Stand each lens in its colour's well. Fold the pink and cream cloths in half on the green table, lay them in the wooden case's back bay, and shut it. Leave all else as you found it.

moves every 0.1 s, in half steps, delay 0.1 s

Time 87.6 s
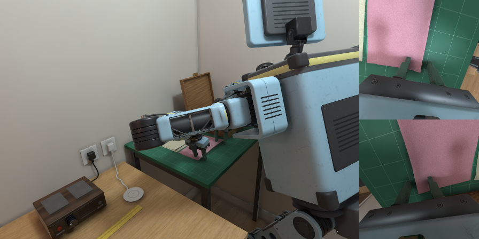C521 R550637505500600501425499566044e614550531 L517638467516597520576501435044e471564391

R497506503499500499462 L497506503499500499460
R500506500 L500506500497502497472
hold
L496506501499500499500
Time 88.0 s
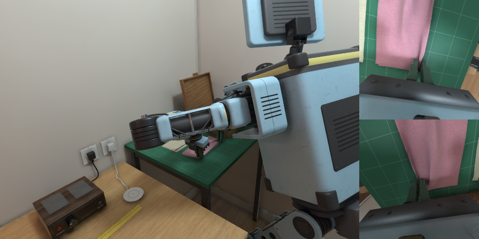C521 R549637505500600501425499566002e614551530 L516637468517597520575501434002e471564392

R500506503 L497508497
hold
L497506497
R496498507 L494500500
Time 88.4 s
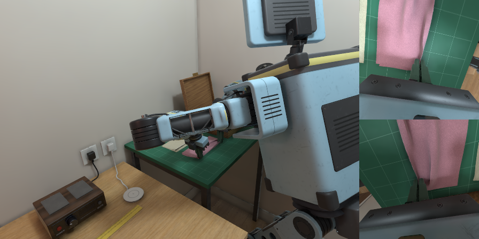C521 R549637505500600501425500566002e614551530 L516637468517596520575500434002e471564392

R493486513500500500500 L489488506
R485466521501500501500 L482468516500498503500
R479448530 L476450524
R475434537501500501500 L474436530500500503500
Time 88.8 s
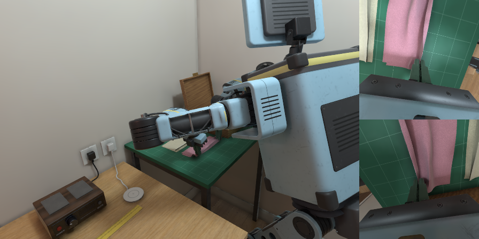C521 R547632508499600501425499566002e614549531 L514632470517597520576501435002e471563392

R470424543 L468428536501500504500
R468422550504500501500 L467424543501500504500
R471424556506500503500 L467424549501500504500
R471424564506500503500 L468424559503500506500
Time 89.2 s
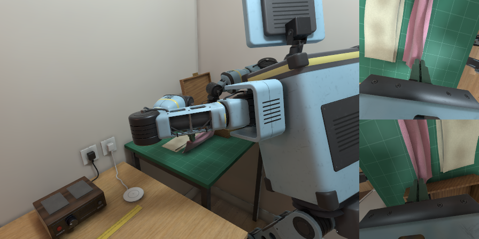C521 R539614518497600503424496565002e614542530 L506614481514596522576504435002e470560397

R473426571507500504500 L470426566504500507500
R474428578510500504500 L471428570506500508500e495480559
R477430581511502503500 L473430574507500507500e498476562
R486440584511502503500 L480440578507500507500
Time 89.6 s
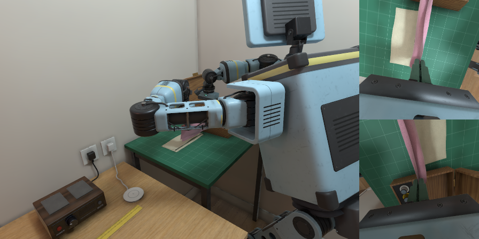C521 R533600532494600507425491565002e613538528 L501600494510596526575510435002e469557406

R497452589514502503500 L492452584506500508500
R512466597516502501500 L507468590506500508500
R526480603518502498500 L520480594509500508500
R534492605521504498500 L531492597509500508500
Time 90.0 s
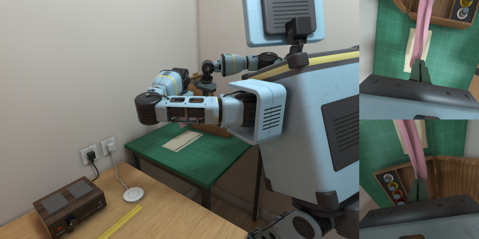C521 R533591550493598516425484564002e612536526 L501591513506595531575516435002e470554423

R541498607521506498500 L536498598509500508500e527492590
R544500607521506498500 L540500600509500508500e533490587
R544502607521504498500 L540500600511500508500
R543504605521504498500 L538506596510498507500
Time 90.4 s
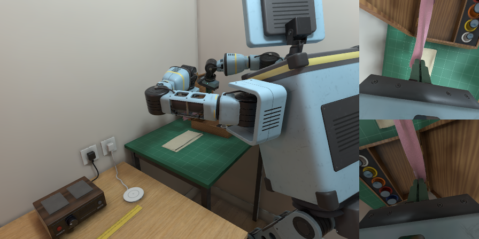C521 R542590575494595532427474563002e617537531 L510590537501592538573526437002e478553448

R541514598520504497500 L535516590507500507500
R540524591518506495500 L531526583507500507500
R538536581517506497500 L531536574507500507500
R537544572514504497500 L529544565506500506500
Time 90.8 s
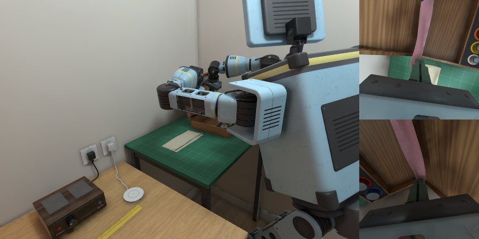C521 R549594592497591542428469562002e618540532 L517595554497591542572531438002e485554460

R536548560511504494500 L528550552
R536550540507504493500 L529554531500500497500
R537550519503502491500 L530552512497500494500
R538550498497502489500 L531550491491498492500
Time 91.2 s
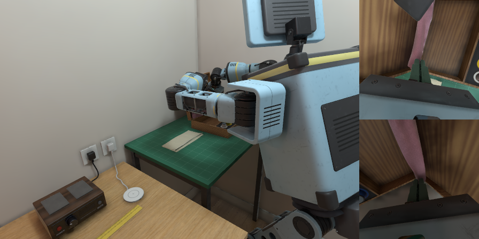C521 R556604601501589546428468562002e619547534 L524605564498590543572531438002e493559469

R541550484491502486500 L535550475488498489500
R541548475490502485500 L533552468487500487500
R543550472490502485500 L533552465487500487500
R542550471488500486500e520502511 L535550464487500487500
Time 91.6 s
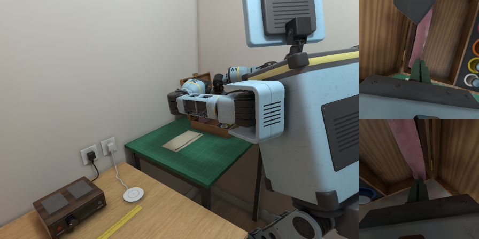C521 R564615597510591541426479564002e623550537 L531616559506593536574520436002e495565470

R542548471490500487500 L536550463488500489500
R542546471491502486500 L535550464488500489500
R542546471491502486500 L533548465488500489500e500520494
R538542475491502489500 L531544468488500489500
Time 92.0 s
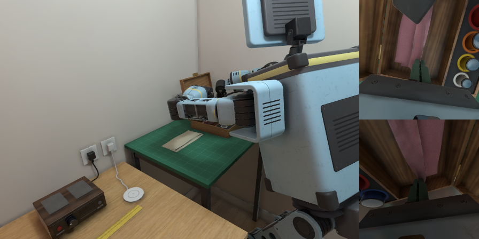C521 R572626590518593533424492565002e627551539 L540626552514595529576509435002e495571469

R534534480493500490500 L526536473490500490500
R527526487494500492500 L518526478493500493500
R517516494 L511518486
R510508498
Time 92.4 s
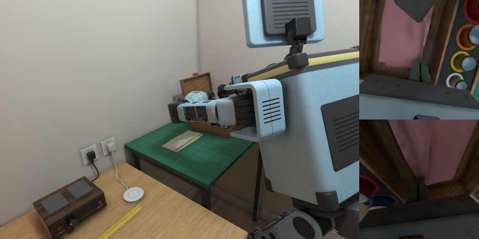C521 R577632585523593528424499565002e630553541 L545633548520595525576501435002e495575468

L500504494497500500500
hold
hold
R504498504500502497518 L497500497500500500518
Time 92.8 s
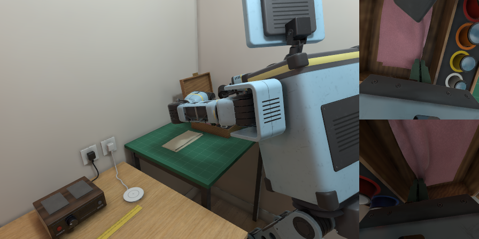C521 R578633585523593528424500565002e630553541 L545633547520595524576500435002e495575468

L497498497
R503496503501500499500 L499496499
R500496500 L503494500497500500504
R500490500 L501490501
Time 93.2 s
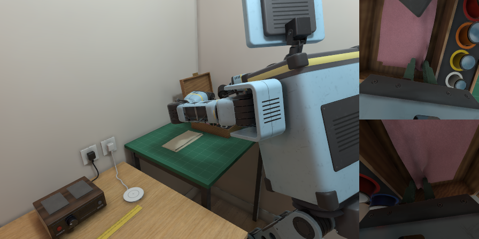C521 R578632585524593528424500565020e630553541 L545633547520595524576500435021e495575468

R500482500500500500504 L499482501500500500503
R497466503 L497468500
R494454500501500499504 L496454499500500500504
R489448492499500499500 L491448492
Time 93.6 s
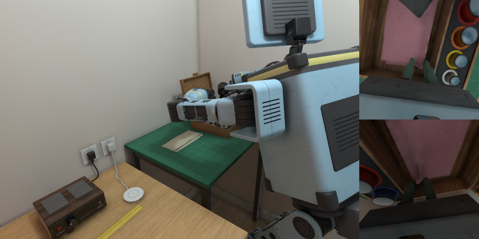C521 R578626586525593529424500565028e631551541 L545627547520595523576500435028e494573468

R481448482496500501500 L483446483
R468458467493502504500 L470456468499500501500
R457470450490502507500 L458470451
R447484434489500509500 L447484434497500500500
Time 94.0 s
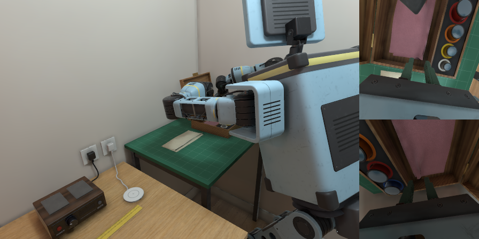C521 R573617580523594525425501566028e630545540 L540617542520595523576500435028e490568465

R439492425489500512500 L438492423496500501500
R434496419486500512500 L435496420
R434496419485500513500 L435496418497502503500
R435498418485500513500 L435496418e460484414
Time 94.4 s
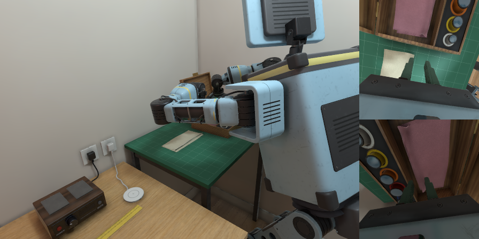C521 R559615564515598516425501566028e625544537 L526615525519596522576500435028e479567449

R436500419485500513504 L435496420497500500504
R436504425485500513500 L435502423497500500500
R435512429483500514504 L434512428497500503505
R434522436483500514500 L431522433
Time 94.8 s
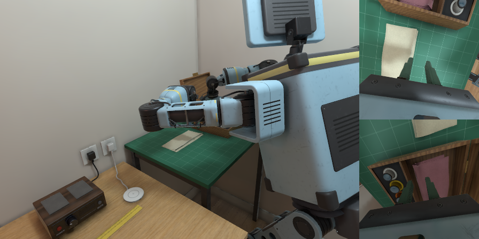C521 R545615546505600505424501565036e618547533 L512615507518596520576500435036e471564429

R434532442482502516505 L431532439497500500505
R437542447482502516500 L433540443
R443548453485500516500 L435546449500500500503
R453550463487500513500 L448548458
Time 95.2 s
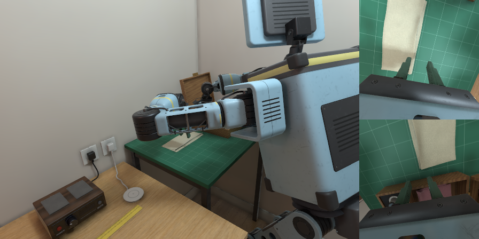C521 R531623534494599491425501566041e610555528 L497622494517597519576499435044e469565411

R466548472490500510500 L463548470
R481544485494500506500 L477544483
R491538494497500503503 L489538492
R497528500 L497526497
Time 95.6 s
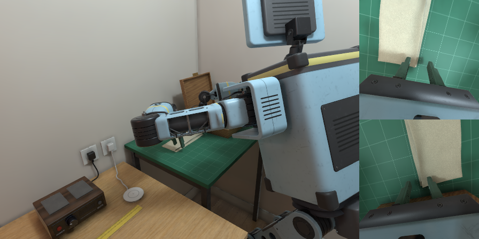C521 R525633529488598485425501566041e605564523 L490632488517597519576500434044e470566403

R500516500 L500516500
R501508499 L500508500
hold
R500500500 L500500500
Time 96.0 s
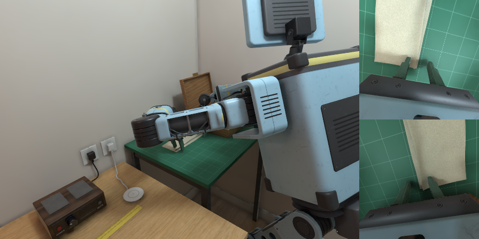C521 R524636528488598485425501566044e605566522 L490635488517597519576500435044e470567403

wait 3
R497502500 L499504504
R492506500 L495512511
R490508499 L493516513
R494508500 L496512507
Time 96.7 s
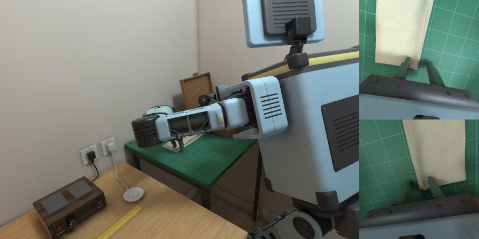C521 R524636529487598485425501566044e604567520 L489636489517597519576500435044e470568404

L500508503
L501508501
R499506499
hold
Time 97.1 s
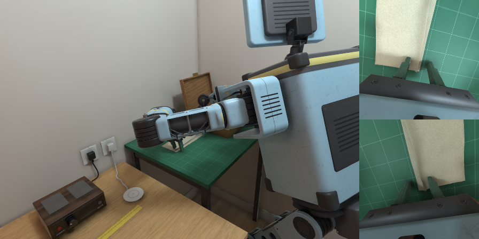C521 R523636529487598485425500566044e603567519 L489638490517597520576500435044e470568405

L501506501499500499500
hold
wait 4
R500506500e500518497
R500506500499500499478e501522496 L499506501499500499478
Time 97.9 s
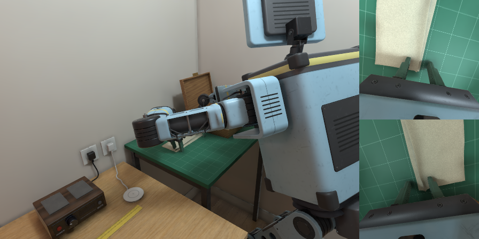C521 R523636528487598485425500566044e603568519 L489638490517597519576500435044e470568405

R499508501e497516494
R497508503499500499460e496512490 L499506501499502499460
R501508499499500499470 L499506501
R503508497
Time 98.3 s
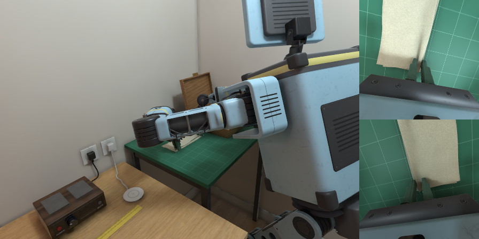C521 R522636529487598485425500566009e603570518 L488638490517597519576500435006e470568405

hold
L499506501
hold
hold
R501496501 L499496501
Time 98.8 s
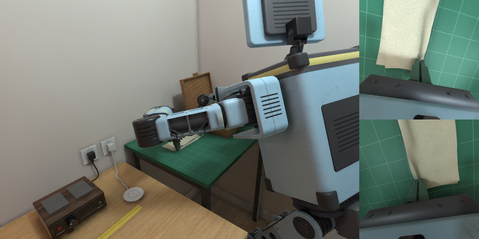C521 R522636529487598485425500566002e603570518 L489638490517597519576499434002e470568406

R501484501 L499484501501500501500
R501460504500498503500 L500460503500498503500
R503438503 L501438501500498503500
R504420507501500504500 L506422503500500506500
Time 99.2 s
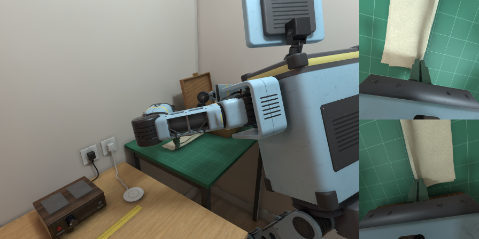C521 R522630530486598485424499565002e604568520 L488632491516597519576500435002e470567405

R504412510501500504500 L506414506502500507500
R509406517504500504500 L509408511503500506500
R513404521507500504500 L513406518503500506500
R517406528511500503500 L519406527506500508500
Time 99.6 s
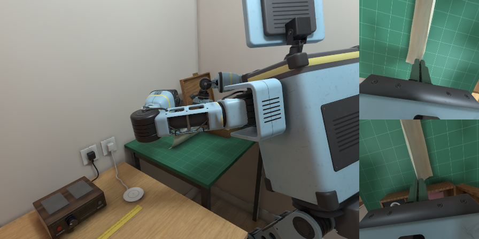C521 R524610532483598488425495565002e608558526 L490612493511597521576505435002e469563405

R522410538513500501500 L522410535509500508500e499474538
R526426550517500500500 L526426548509502508500e501476554
R529444562520502497500 L529444562507500507500e502482564
R532470579523504494500 L534468577509500506500
